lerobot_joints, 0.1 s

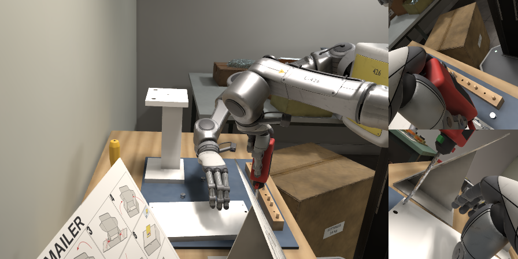R joints 69 22 -89 67 -20 26 87, 612 192 66, 1 47 -88, -1 88 47, 99, tips 9 -7 132, 25 109 135, 7 108 136, -11 109 131. L joints 72 71 -62 107 130 -83 -69, 525 249 201, -7 4 -100, 50 87 0, 35, tips 14 -25 133, 24 -76 135, 5 -76 135, -11 -47 60. Torso joints 679. Base. Camera 805 1023 590, -13 -93 -35, -99 12 6
{"right_j1.pos": 69.5, "right_j2.pos": 22.2, "right_j3.pos": -88.5, "right_j4.pos": 67.5, "right_j5.pos": -19.8, "right_j6.pos": 26.1, "right_j7.pos": 86.7, "right_grip.pos": 95, "right_thumb_x.pos": 9.4, "right_thumb_y.pos": -6.7, "right_thumb_z.pos": 132.0, "right_index_x.pos": 24.7, "right_index_y.pos": 108.6, "right_index_z.pos": 135.5, "right_middle_x.pos": 6.8, "right_middle_y.pos": 108.2, "right_middle_z.pos": 135.6, "right_ring_x.pos": -11.2, "right_ring_y.pos": 108.8, "right_ring_z.pos": 131.4, "left_j1.pos": 72.0, "left_j2.pos": 70.7, "left_j3.pos": -62.0, "left_j4.pos": 106.8, "left_j5.pos": 130.3, "left_j6.pos": -82.7, "left_j7.pos": -68.7, "left_grip.pos": 34, "left_thumb_x.pos": 14.4, "left_thumb_y.pos": -24.6, "left_thumb_z.pos": 133.4, "left_index_x.pos": 24.2, "left_index_y.pos": -76.3, "left_index_z.pos": 135.4, "left_middle_x.pos": 5.1, "left_middle_y.pos": -75.7, "left_middle_z.pos": 135.2, "left_ring_x.pos": -11.4, "left_ring_y.pos": -46.7, "left_ring_z.pos": 60.2, "t1.pos": 678.7, "forward.pos": 0.0, "left.pos": 0.0, "turn_left.pos": 0.0}

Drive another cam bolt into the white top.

{"right_j1.pos": 66.9, "right_j2.pos": 21.3, "right_j3.pos": -86.7, "right_j4.pos": 66.0, "right_j5.pos": -19.4, "right_j6.pos": 27.2, "right_j7.pos": 83.9, "right_grip.pos": 100, "right_thumb_x.pos": 7.5, "right_thumb_y.pos": -17.7, "right_thumb_z.pos": 129.2, "right_index_x.pos": 24.6, "right_index_y.pos": 108.6, "right_index_z.pos": 135.5, "right_middle_x.pos": 6.8, "right_middle_y.pos": 108.4, "right_middle_z.pos": 135.6, "right_ring_x.pos": -11.1, "right_ring_y.pos": 109.0, "right_ring_z.pos": 131.3, "left_j1.pos": 72.1, "left_j2.pos": 70.7, "left_j3.pos": -62.0, "left_j4.pos": 106.6, "left_j5.pos": 130.6, "left_j6.pos": -83.0, "left_j7.pos": -68.6, "left_grip.pos": 20, "left_thumb_x.pos": 30.3, "left_thumb_y.pos": -72.5, "left_thumb_z.pos": 110.4, "left_index_x.pos": 22.6, "left_index_y.pos": -51.3, "left_index_z.pos": 127.3, "left_middle_x.pos": 5.4, "left_middle_y.pos": -50.5, "left_middle_z.pos": 123.2, "left_ring_x.pos": -11.4, "left_ring_y.pos": -46.8, "left_ring_z.pos": 60.2, "t1.pos": 677.9, "forward.pos": 0.1, "left.pos": -0.1, "turn_left.pos": 0.0}
